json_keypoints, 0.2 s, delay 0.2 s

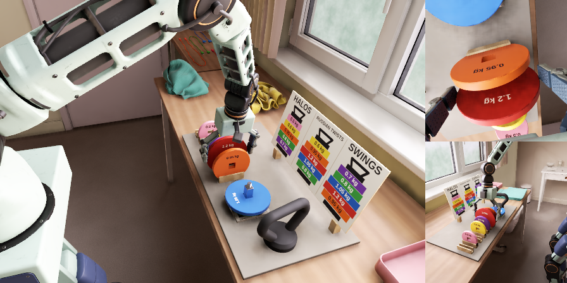R 506 309 830, -2 19 -98, -100 -5 1, 138. Base. Camera 251 -375 1421, 23 77 -59, 96 -28 2
{"arm": {"points": [508.3, 285.9, 947.7, 584.4, 312.4, 828.9, 427.0, 304.8, 830.9]}, "base": [0.0, 0.0, 0.000]}

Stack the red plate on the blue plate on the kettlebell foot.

{"arm": {"points": [507.6, 285.8, 938.0, 584.3, 312.4, 819.6, 426.8, 305.1, 820.9]}}
